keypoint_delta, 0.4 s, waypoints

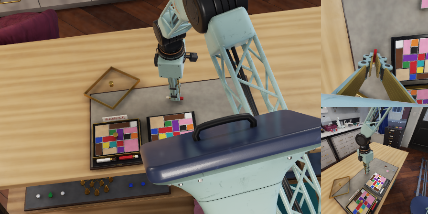R -64 1446 1121, 0 100 0, -14 0 -99, 8. Base. Camera 2301, -7 80 59, 100 8 0

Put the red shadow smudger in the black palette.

R504482463510500491490500509 B500500500
